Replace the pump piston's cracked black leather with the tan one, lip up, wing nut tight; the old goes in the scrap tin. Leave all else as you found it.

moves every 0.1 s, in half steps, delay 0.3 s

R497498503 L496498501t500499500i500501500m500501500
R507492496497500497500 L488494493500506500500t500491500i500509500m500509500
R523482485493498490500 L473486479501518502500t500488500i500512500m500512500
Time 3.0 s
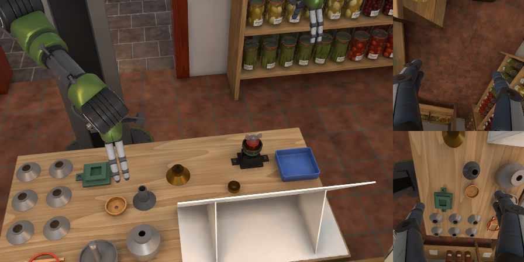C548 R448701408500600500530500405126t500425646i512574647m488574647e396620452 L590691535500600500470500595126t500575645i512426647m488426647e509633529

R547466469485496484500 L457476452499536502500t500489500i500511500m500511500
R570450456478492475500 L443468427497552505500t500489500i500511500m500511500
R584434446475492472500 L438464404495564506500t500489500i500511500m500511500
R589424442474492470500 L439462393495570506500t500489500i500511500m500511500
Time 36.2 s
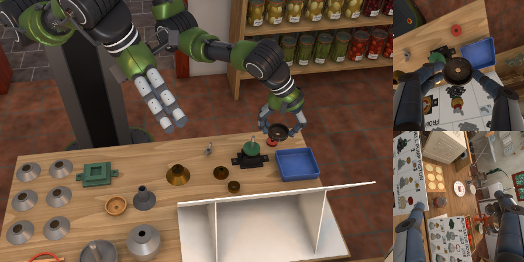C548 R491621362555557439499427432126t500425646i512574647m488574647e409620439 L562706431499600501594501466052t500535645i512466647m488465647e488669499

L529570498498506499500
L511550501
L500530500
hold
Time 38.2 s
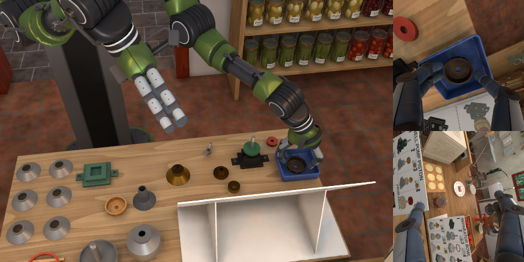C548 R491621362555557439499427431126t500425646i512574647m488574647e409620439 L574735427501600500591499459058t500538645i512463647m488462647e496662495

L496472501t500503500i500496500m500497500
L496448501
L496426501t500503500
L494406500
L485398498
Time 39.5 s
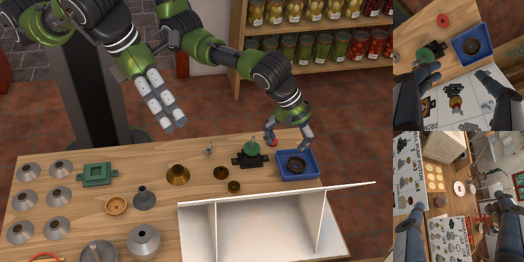C548 R491621362555557439499427431126t500425646i512574647m488574647e409620439 L555708422501600500590499457064t500541645i512459647m488460647e485669497

L369500468501506502500
L369498468
L369498466501504502500
L367498466500504500500
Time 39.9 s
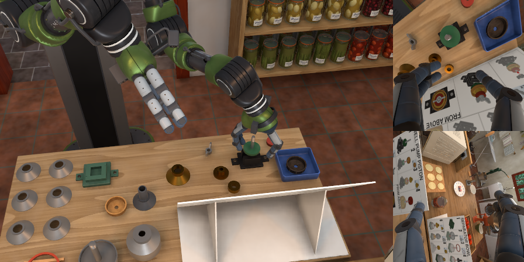C548 R491621362555557439499427431126t500425646i512574647m488574647e409620439 L534708417501600500589499455064t500541645i512459647m488460647e475672498

L369498466500504500500
L369498466500504500500
L369498468501504502500
L368498468501504502500
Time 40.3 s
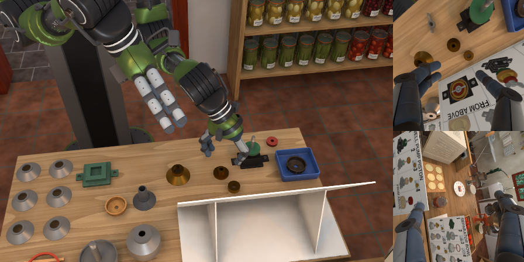C548 R491621362555557439499427431126t500425646i512574647m488574647e409620439 L512708411501600500588499452064t500541645i512459647m488460647e467674498

L367498466501504502500
L369498466500504500500
L369498466500504500500
L369500468500504500500
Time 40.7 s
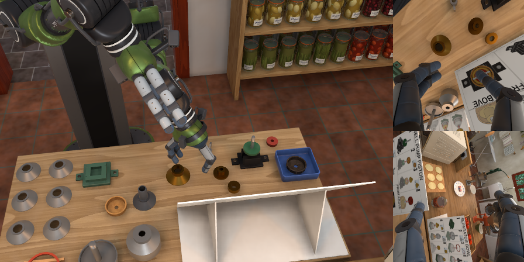C548 R491621362555557439499427431126t500425646i512574647m488574647e409620439 L491708405501600500587500451064t500541645i512459647m488460647e460674497

L369514466499504502500
L371530465501504502500
L374546469501504502500
L383548470500504500500
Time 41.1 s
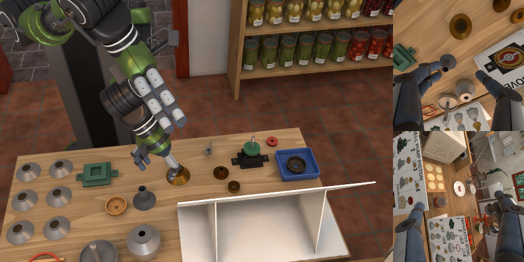C548 R491621362555557439499427431126t500425646i512574647m488574647e409620439 L469709400501600500586499449064t500541645i512459647m488460647e453673493

L403540477498504501500
L430526483
L460512493
hold
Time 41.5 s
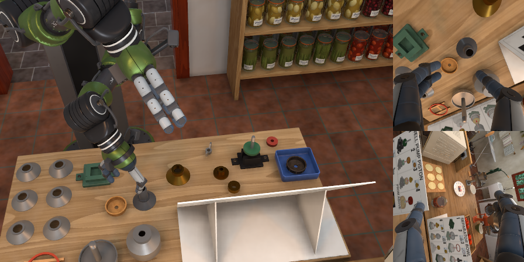C548 R491621362555557439499427431126t500425646i512574647m488574647e409620439 L449716394501600501585500447064t500541645i512459647m488460647e446670489

hold
L498498501
hold
hold
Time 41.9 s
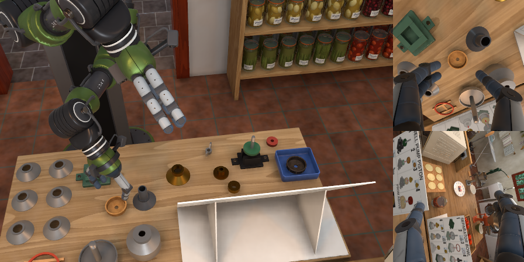C548 R491621362555557439499427431126t500425646i512574647m488574647e409620439 L444718393500600500584500446064t500541645i512459647m488460647e444669488

L496510501
L496526499
L496554499
L496574499
L498582501
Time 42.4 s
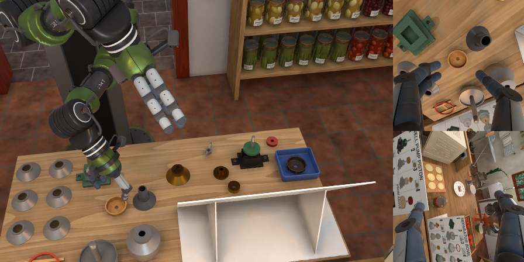C548 R491621362555557439499427431126t500425646i512574647m488574647e409620439 L444719393500600500584500446064t500541645i512459647m488460647e444669488

L499574502t500496500i500504500m500504500
L499556502t500495500i500505500m500505500
L499538502m500505500
L499520502500502500500t500495500i500505500m500505500
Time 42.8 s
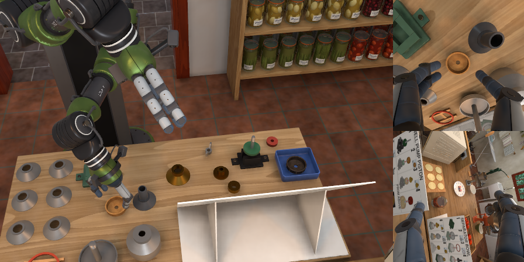C548 R491621362555557439499427431126t500425646i512574647m488574647e409620439 L444731392500600500584500446064t500541645i512459647m488460647e444669487

Lt500495500i500505500m500505500
Lt500500501i500505500m500505500
Lt500498500i500502500m500502500
Lt500494499i500504499m500504499
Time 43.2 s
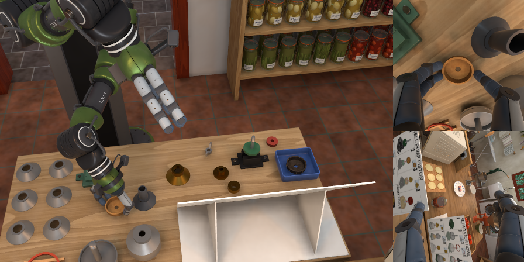C548 R491621362555557439499427431126t500425646i512574647m488574647e409620439 L444737393500600500584500446054t500536645i512464647m488465647e444669487

Lt500489498i500505499m500505499
Li500506499
Lt500490498i500507499m500507499
L499498502
L499496502
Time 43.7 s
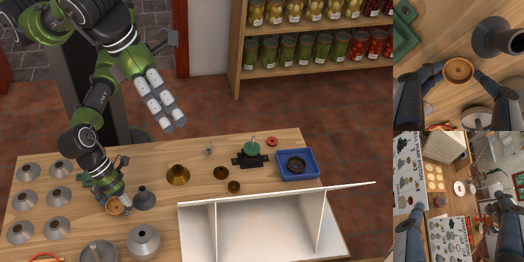C548 R491621362555557439499427431126t500425646i512574647m488574647e409620439 L444737393500600500584500446052t500535645i512466647m488466647e444669487

L499488502i500508499
L498474501
L498450501
L498428501
L499410502
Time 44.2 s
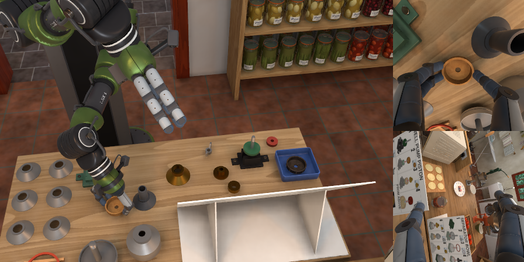C548 R491621362555557439499427431126t500425646i512574647m488574647e409620439 L444737393500600500584500446051t500535645i512466647m488466647e444669487

L503400503
L517394509
L536396516502496499500
L564406531502494499500
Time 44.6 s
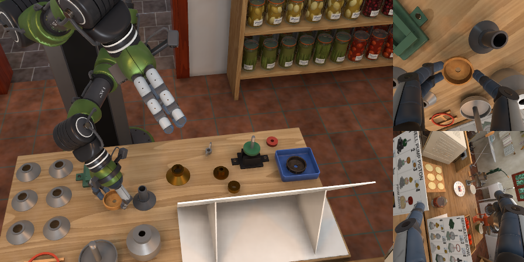C548 R491621362555557439499427431126t500425646i512574647m488574647e409620439 L444725393500600500584500446051t500535645i512466647m488466647e444669488

L587422541502490499500
L607448550500488500500
L616472553500488500500
L618490555500488500500
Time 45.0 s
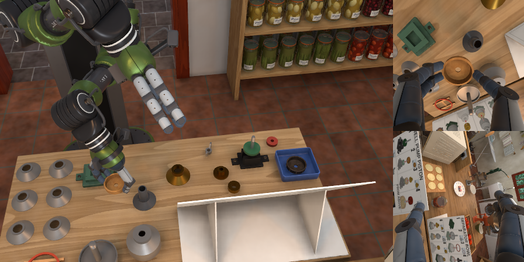C548 R491621362555557439499427431126t500425646i512574647m488574647e409620439 L450709395500600500585500447051t500535645i512466647m488466647e447671489

L618496555502488499500
L618498555502486499500
L618498555499486498500
L618500555499486498500
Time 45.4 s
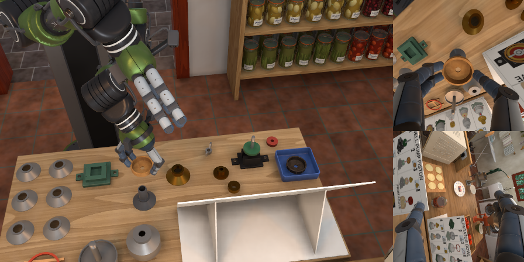C548 R491621362555557439499427431126t500425646i512574647m488574647e409620439 L470704404499600500588501453051t500535645i512466647m488466647e454674495

L618498555499488498500
L619498556500488500500
L618498555500488500500
L620498554499486498500
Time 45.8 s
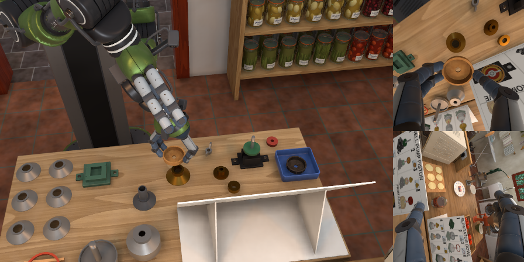C548 R491621362555557439499427431126t500425646i512574647m488574647e409620439 L490704412500600500592500460051t500535645i512466647m488466647e460676501

L618498555501486498500
L618498555501486498500
L616500555501488498500
L612504552499488498500
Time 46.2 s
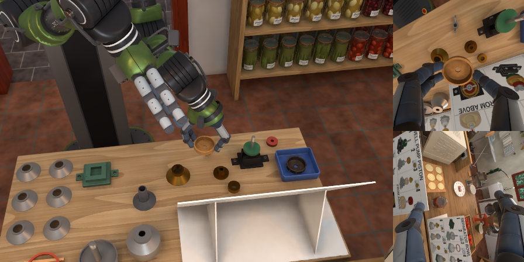C548 R491621362555557439499427431126t500425646i512574647m488574647e409620439 L510704421499600500594501467051t500535645i512466647m488466647e466677504

L604510548499488498500
L585514540
L560516528500494500500
L532512518
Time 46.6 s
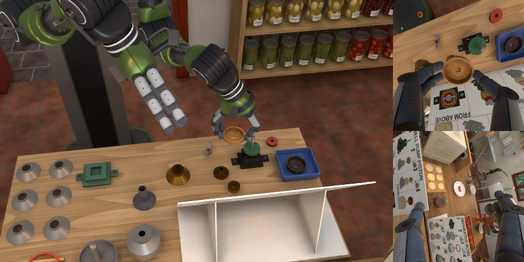C548 R491621362555557439499427431126t500425646i512574647m488574647e409620439 L530705430500600500597500474051t500535645i512466647m488466647e472676505

L513506509
hold
hold
hold
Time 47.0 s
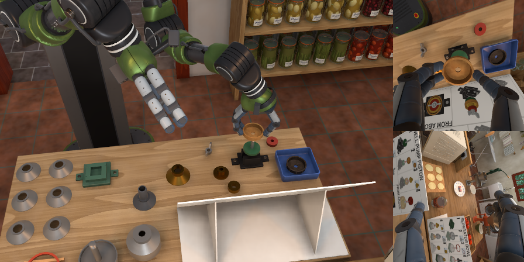C548 R491621362555557439499427432126t500425646i512574647m488574647e409620439 L540707434499600500597501478051t500535645i512466647m488466647e475676506

hold
L496502501
L496506499
L496512499
L496518499
